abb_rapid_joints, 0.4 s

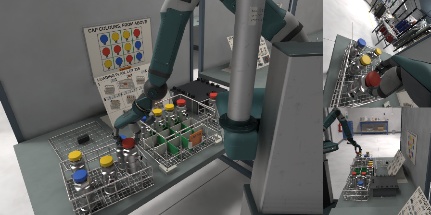R joints -81 39 122 -19 -8, 128 502 945, 8 0 -100, 5 100 0, 37, tips 14 20 124, 25 73 126, 6 70 125. Torso joints 757. Base. Camera -559 307 1443, 88 9 -46, 7 -100 -6
MoveAbsJ [-81.1,39.5,122.0,-18.8,-7.5], vmax, fine, tool0;
g_MoveTo 36.6;
Set_thumb [14.1,20.0,124.3];
Set_index [24.5,73.0,125.5];
Set_middle [6.1,70.2,125.0];
Set_torso [756.7];
Set_base [0.0,0.0,0.0];

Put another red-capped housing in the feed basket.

MoveAbsJ [-81.1,26.3,123.9,-7.4,-7.6], vmax, fine, tool0;
g_MoveTo 21.7;
Set_thumb [17.1,42.0,118.3];
Set_index [23.1,60.4,123.2];
Set_middle [5.9,60.7,121.9];
